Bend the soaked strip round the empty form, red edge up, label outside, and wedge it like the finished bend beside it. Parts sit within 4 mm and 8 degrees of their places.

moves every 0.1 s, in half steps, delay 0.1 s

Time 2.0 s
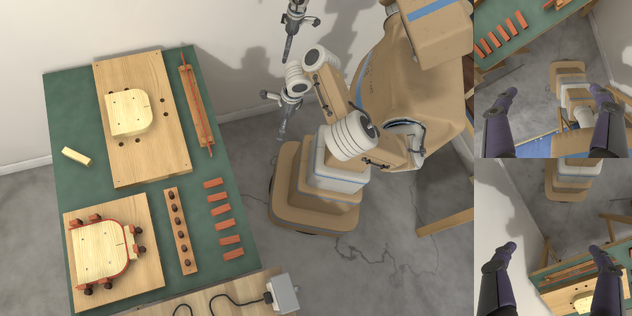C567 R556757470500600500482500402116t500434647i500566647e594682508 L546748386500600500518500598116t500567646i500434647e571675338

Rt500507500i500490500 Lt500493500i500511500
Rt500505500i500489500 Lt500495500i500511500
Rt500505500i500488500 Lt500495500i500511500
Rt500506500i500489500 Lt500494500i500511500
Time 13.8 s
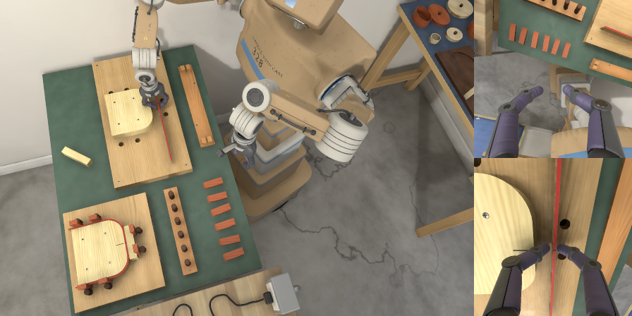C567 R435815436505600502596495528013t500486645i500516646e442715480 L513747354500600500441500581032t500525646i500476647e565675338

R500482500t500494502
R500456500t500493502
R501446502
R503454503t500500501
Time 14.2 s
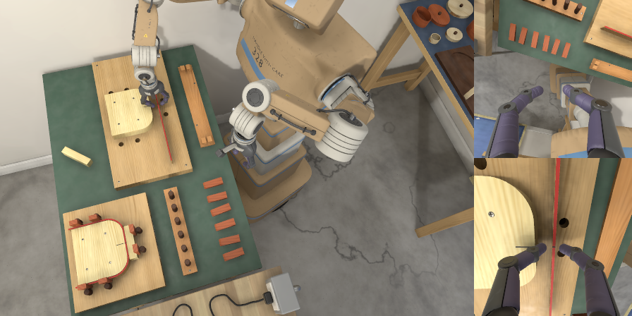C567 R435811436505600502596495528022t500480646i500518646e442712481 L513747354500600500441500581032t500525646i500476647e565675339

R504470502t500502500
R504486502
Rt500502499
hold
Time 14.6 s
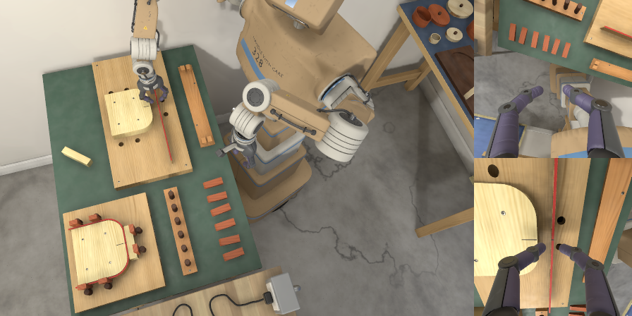C567 R435805437505600502596495528021t500480646i500518646e442709482 L513747354500600500441500581032t500525646i500476647e565675338

hold
hold
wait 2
B501500501
B505503505
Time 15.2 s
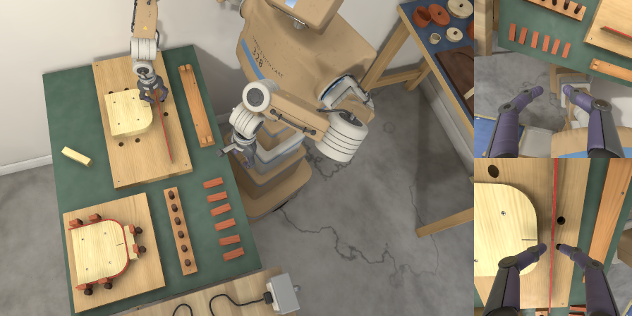C567 R435805437505600502596495528020t500481646i500518646e442709482 L513747354500600500441500581032t500525646i500476647e565675339

B512508512
B521515521
B528520529
B532523533
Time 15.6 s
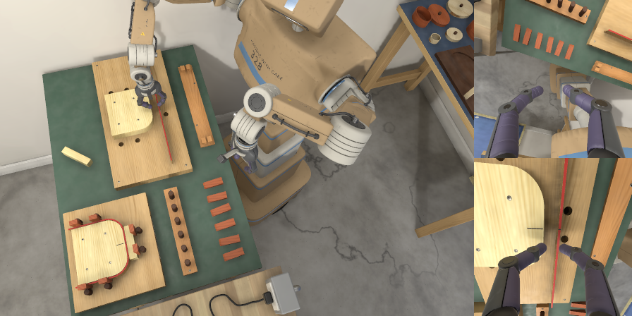C567 R433805424505600502594495533020t500481646i500518646e437709465 L515747345500600499437501578032t500525646i500476647e568675329

B534524534
B533523533
B529520529
B522516522
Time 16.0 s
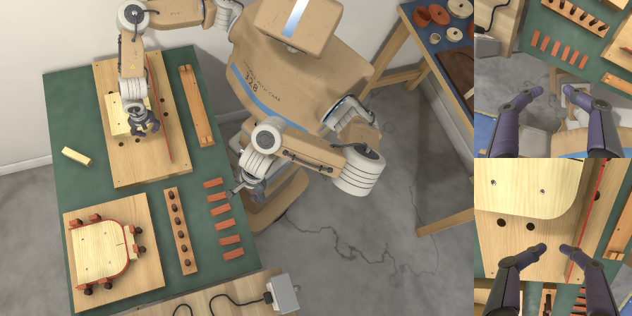C567 R431805397505600503591495541020t500481646i500518646e431709444 L519747326500600500431500572032t500525646i500476647e573675318

B513509513
hold
hold
hold
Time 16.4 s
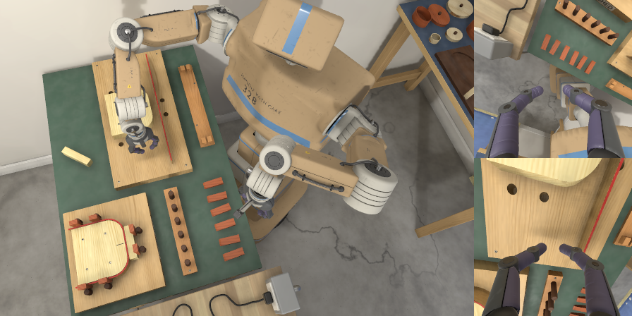C567 R431805384504600503589495545020t500481646i500518646e429708431 L522747317500600500428500569032t500524646i500476647e576675311

hold
hold
hold
hold
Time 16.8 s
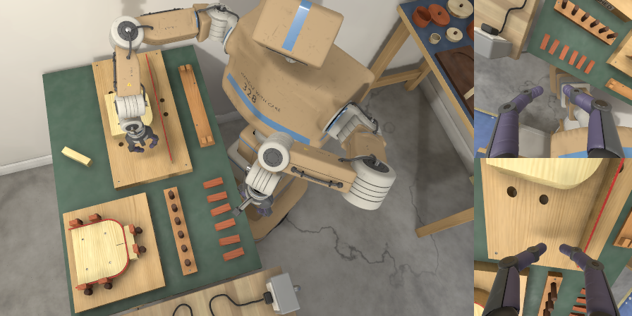C567 R431805385504600503589495545020t500481646i500518646e429709431 L522747317500600500428500569032t500524646i500476647e576675312

hold
hold
hold
R470502502491512505500t500490500i500510500
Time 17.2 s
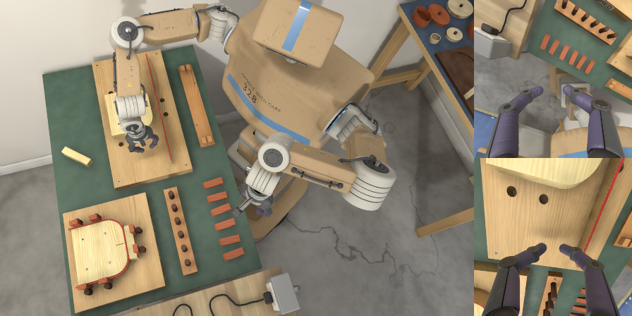C567 R431805385504600503589495545020t500481646i500518646e429709431 L522747317500600500428500569032t500524646i500476647e576675312

R436506502479526510500t500478500i500522500
R406506504471536512500t500468500i500532500
R386504506464542513500t500464500i500537500
R376504506459546511500t500465499i500534500
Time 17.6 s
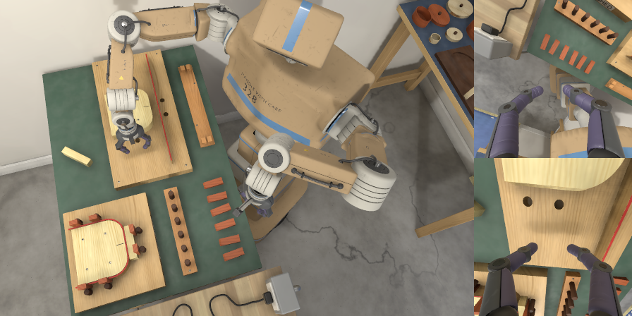C567 R415806384497599487596506526071t500455647i500542647e424712444 L522747317500600500428500569032t500524646i500476647e576675312

R372502505458546510500t500476499i500525499
R371504503456544507500t500489500i500514499
R375506502453542504500t500497500
R382510501453540501500
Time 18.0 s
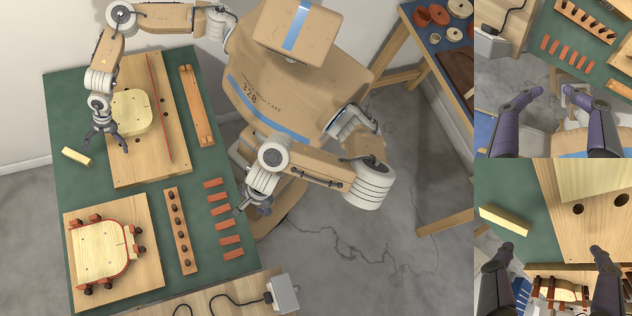C567 R387808384483590461598513489126t500425646i500574647e422721458 L522747317500600500428500569032t500524646i500476647e576675312

R389518503455538499500
R413524503462530499500
R443528501467522499500
R470528499476516500500
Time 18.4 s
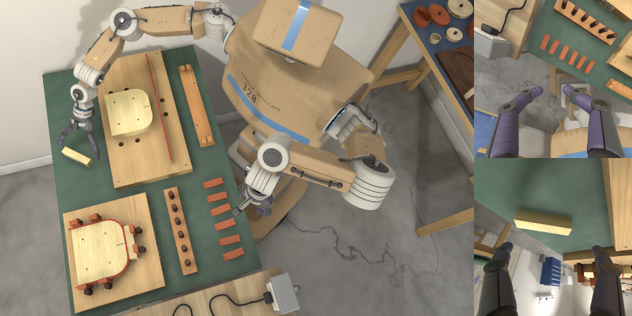C567 R364813385473576441593504462126t500425646i500574647e423734459 L522747317500600500428500569032t500524646i500476647e576675311

R490522501486510499500
R502510499493504501500
R504502499
hold
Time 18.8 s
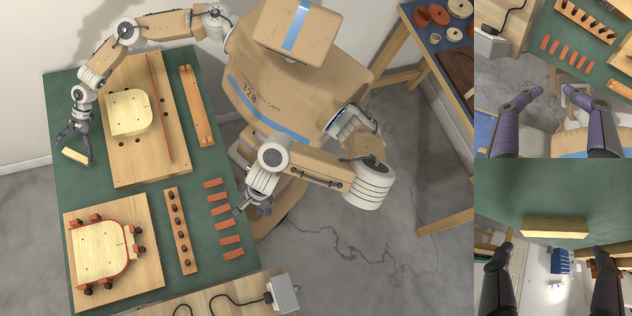C567 R361817384469571436590500456126t500425646i500574647e424739459 L522747317500600500428500569032t500524646i500476647e576675311

hold
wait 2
R506494500
R508494501
hold
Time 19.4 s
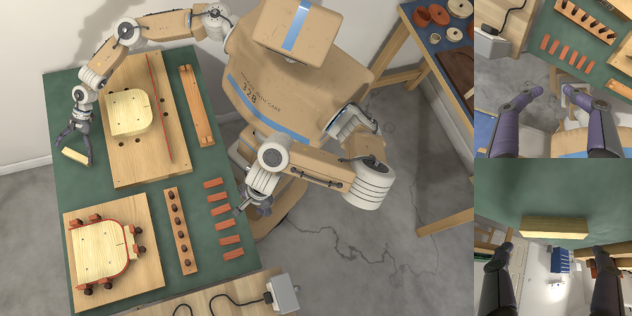C567 R361817384469571436590500456126t500425646i500574647e424739459 L522747317500600500428500569032t500524646i500476647e576675312

hold
hold
R503520500
R502544499
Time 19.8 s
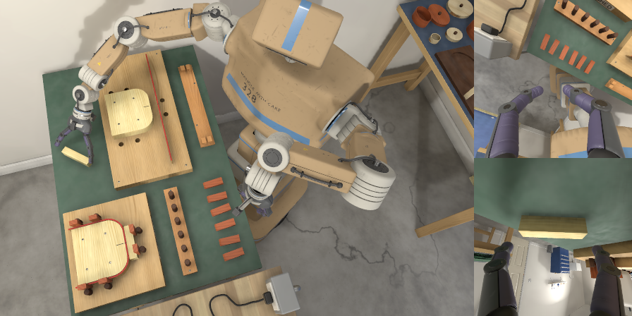C567 R362817384469570436590500456126t500425646i500574647e424738460 L522747317500600500428500569032t500524646i500476647e576675312

R503544497
R504532499
R504514502
hold
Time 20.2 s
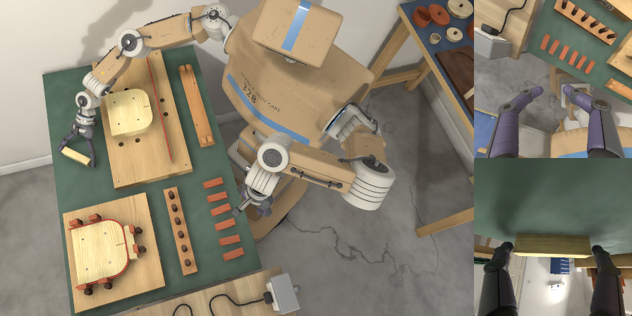C567 R362827384469571436590500457126t500425646i500574647e426746454 L522747317500600500428500569032t500524646i500476647e576675312

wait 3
Rt500505500i500495500
hold
Rt500505500i500496500
Rt500504500i500496500
Rt500504500i500496500
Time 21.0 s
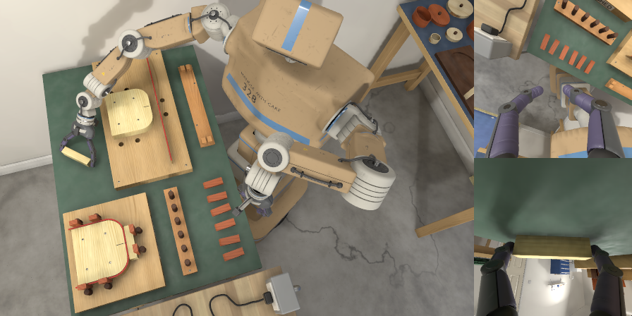C567 R362827384469571436590500456120t500432646i500568647e426746454 L522747317500600500428500569032t500524646i500476647e576675312

Ri500496500
Rt500503500i500496500
Rt500503500i500496500
Rt500504501i500493501
Rt500515503i500475503
Rt500526503i500459501
Rt500529502i500455499
R504490502t500530501i500454498
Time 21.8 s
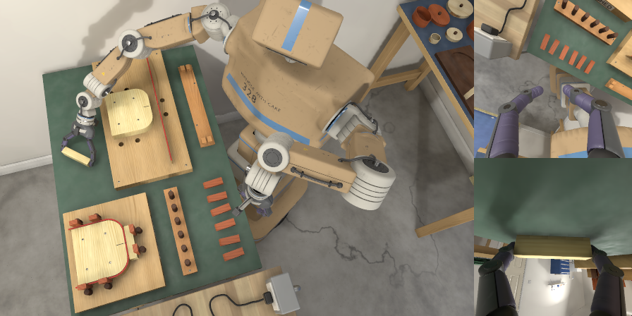C567 R362827384469571436590500456110t500437647i500563647e426746454 L522747317500600500428500569032t500524646i500476647e576675312

R503468500
R503444500
R504428502i500453498e486448523
R506426500e487448519
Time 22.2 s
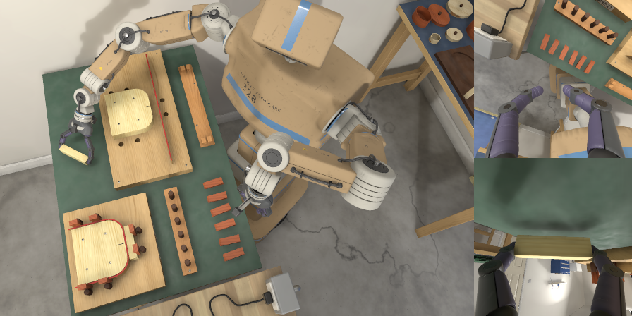C567 R361819384469570436590500456110t500437646i500563647e424742457 L522747317500600500428500569032t500524646i500476647e576675312

R506430500
R504438502
R503450500
R503466500
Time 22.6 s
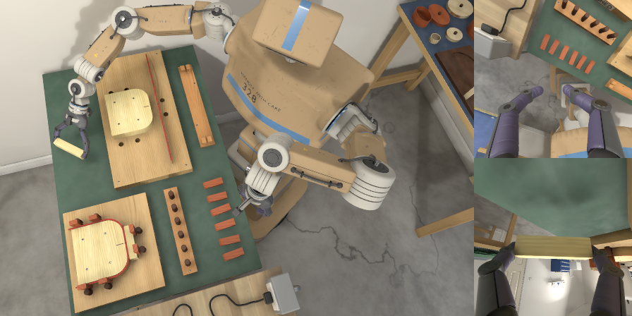C567 R361806384469570436590500456110t500437646i500563647e422732463 L522747317500600500428500569032t500524646i500476647e576675311

R503482500
hold
hold
B499502499
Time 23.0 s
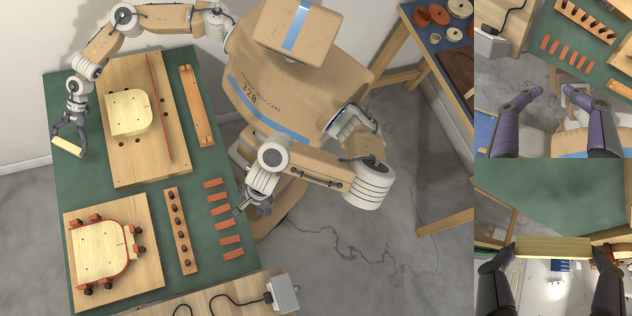C567 R361803384469571436590500456110t500437646i500563647e422729464 L522747317500600500428500569032t500524646i500476647e576675311

B497508495
R506494500 B494517490
R509492498500500500500 B491526485
B488534481
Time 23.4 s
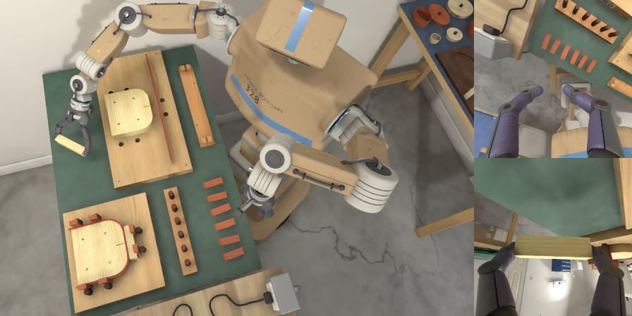C567 R367803387468571437589500454110t500437646i500563647e430729465 L525747315500600499430501571032t500524646i500476647e580675308

B485543477
B483549473
B482553470
B481557468
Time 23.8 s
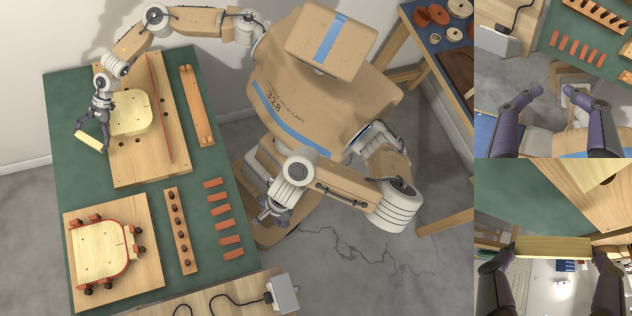C567 R383803391463571439586500448110t500437646i500563647e447729465 L536747309500600500434500575032t500524646i500476647e588675299

B480562465
R504494499 B480562465
B480562465
B480559467
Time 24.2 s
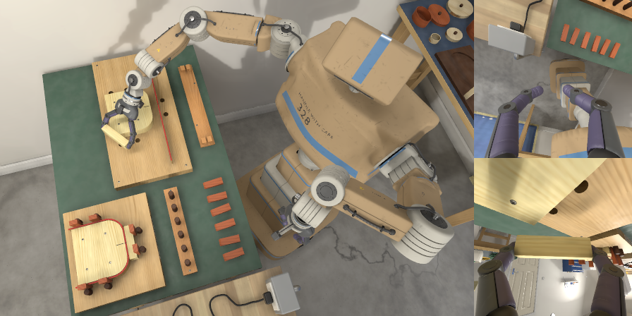C567 R406803396457571443580500440110t500437646i500563647e477729463 L550747299500600500443500582032t500524646i500476647e600675284

B481557468
B482552471
B484546474
B486540477
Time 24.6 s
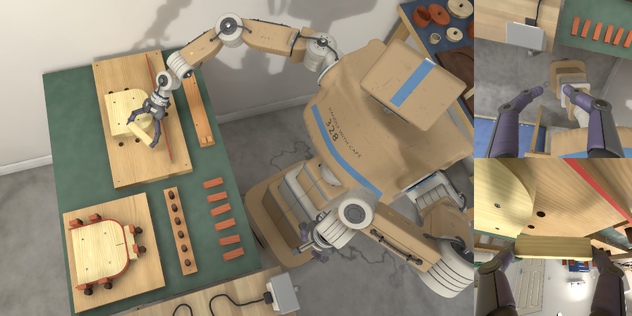C567 R429803399452571448573500432110t500437646i500563647e511729457 L563747287500600500451500587032t500524646i500476647e612675266

B489532482
B492524487
B495516492
B498506497
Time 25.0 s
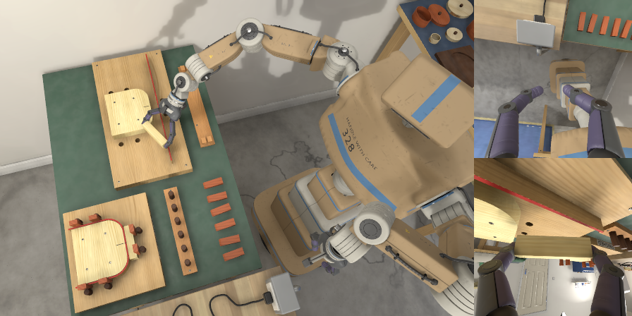C567 R439803399450571450570500429110t500437646i500563647e522729454 L567747282500600500455500589032t500524646i500476647e616675259

hold
hold
hold
hold
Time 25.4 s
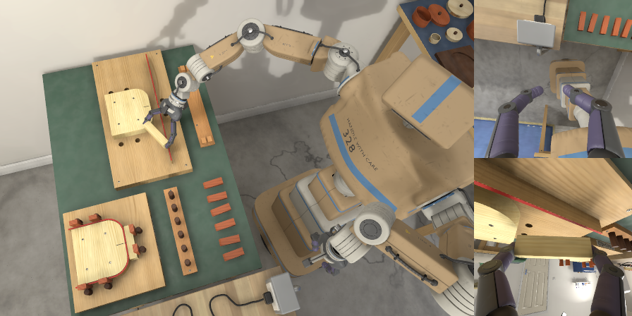C567 R439803399450571450570500429110t500437646i500563647e523729453 L567747282500600499455501589032t500524646i500476647e616675258

hold
hold
hold
hold
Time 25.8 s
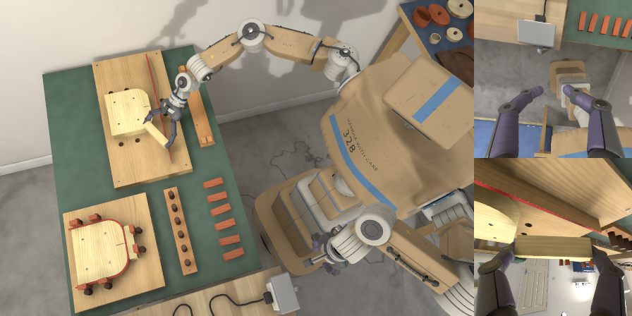C567 R439803399450571450570500429110t500437646i500563647e523729453 L568747282500600500455500589032t500524646i500476647e616675258

R508482530500510500500
R512472566502522499500
R514474599500532500500
R515486619501540502500
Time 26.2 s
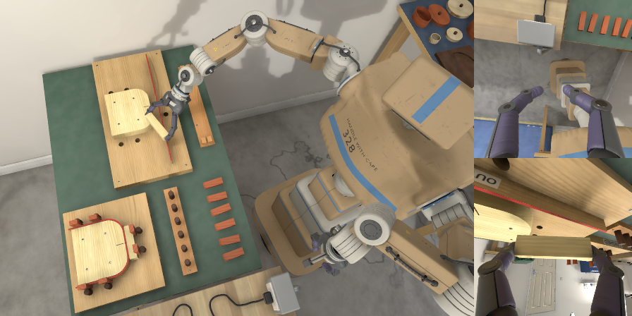C567 R440800408445571456562500421110t500437646i500563647e526727459 L567747282500600500455500589032t500524646i500476647e616675258

R515502624500540503500
R514518612498538504500
R511536580497530505500
R508546549497522505500
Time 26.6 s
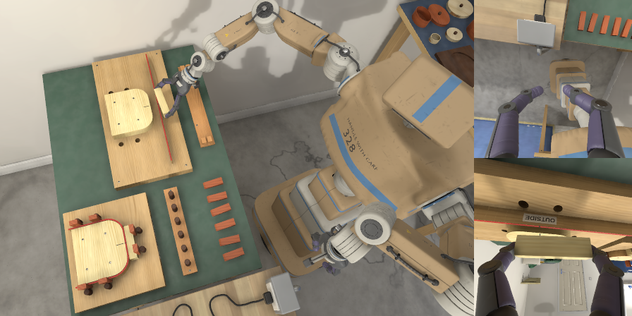C567 R442804436432569475534500406110t500437646i500563647e536729474 L568747282500600500455500589032t500524646i500476647e616675258

R505550524
R505548506500504500500
R503538500
R503526497
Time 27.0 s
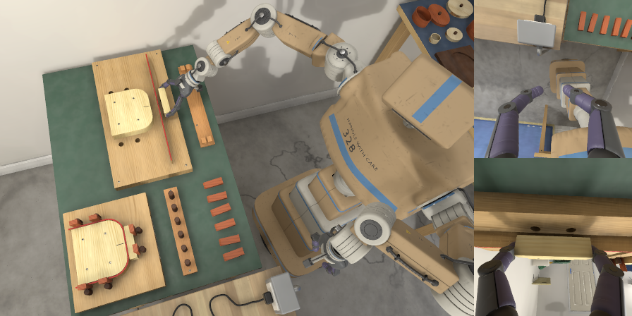C567 R443814439430568478529499404110t500437646i500563647e536732472 L567747282500600500455500589032t500524646i500476647e616675258

R504510499
R504500499
hold
hold
hold
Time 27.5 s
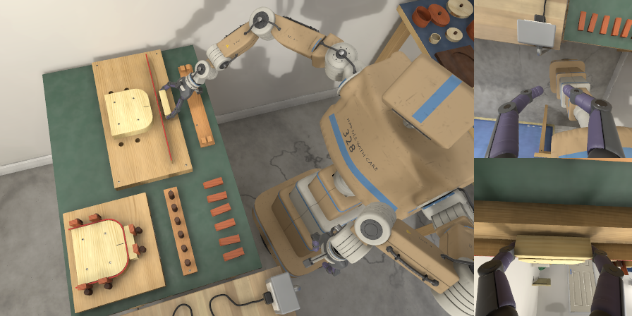C567 R443817439430568478529499404110t500437646i500563647e535734471 L568747282500600500455500589032t500524646i500476647e616675258

hold
R502494499
hold
R502496499
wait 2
R490500495e486502481
R478502493e478506469
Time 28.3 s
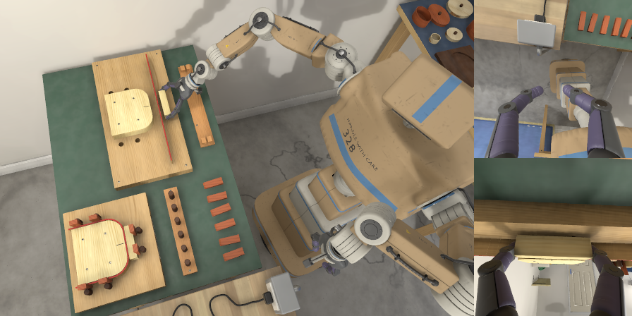C567 R442817439430568478529499404110t500437646i500563647e534735469 L568747282500600500455500589032t500524646i500476647e616675258

R471500491
R471498491
R472496489
R478496493
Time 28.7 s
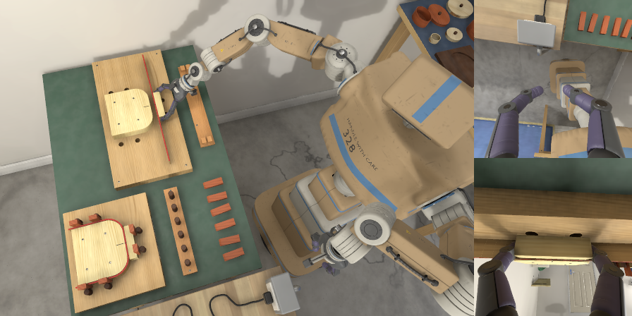C567 R436818437430568478530499404110t500437646i500563647e530736464 L567747282500600500455500589032t500524646i500476647e616675258

R488494495501502502500
hold
hold
hold
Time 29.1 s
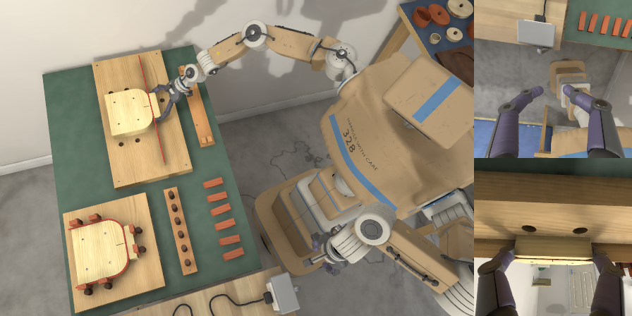C567 R433818437430568479529500404110t500437646i500563647e528737461 L568747282500600500455500589032t500524646i500476647e616675258

R502496499t500521502i500464501
Rt500507501i500488502
Rt500499500i500501500
Rt500497500i500503500
Rt500495500i500504500
Rt500492501i500509500
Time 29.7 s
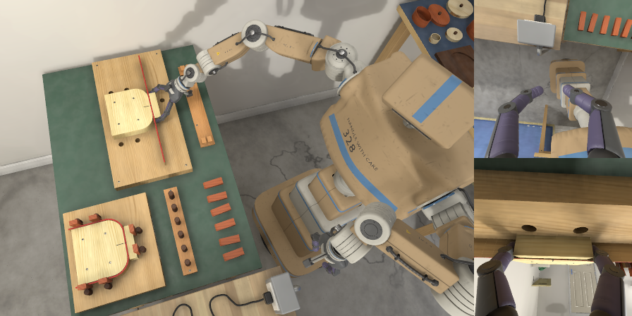C567 R432818436430568479529500404118t500433646i500567647e528738460 L567747282500600500455500589032t500524646i500476647e616675258

Rt500492500i500507500
hold
hold
hold
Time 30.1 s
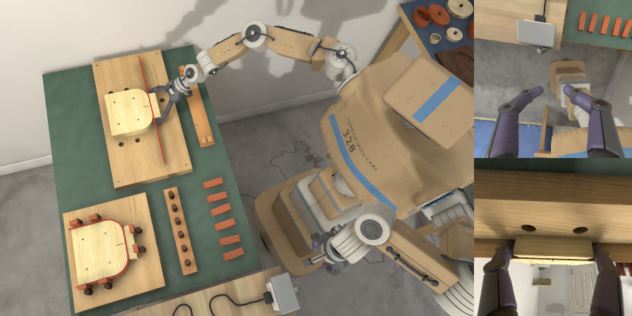C567 R432818436430568479529500404126t500425646i500574646e528738461 L568747282500600500455500589032t500524646i500476647e616675258

R504492499t500501500
R504476499
R503460500
R504460499
R504468499
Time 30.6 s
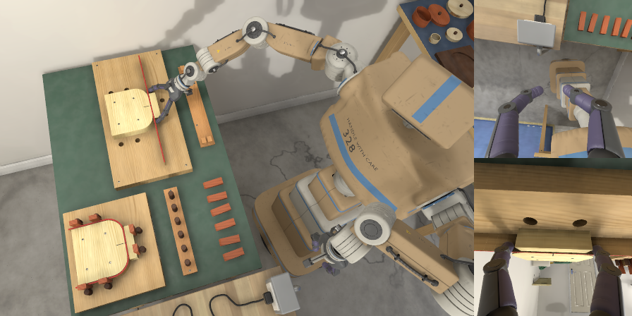C567 R433814436430568479529500404126t500426646i500574647e529735462 L567747282500600500455500589032t500524646i500476647e616675258

hold
R503492500
hold
hold
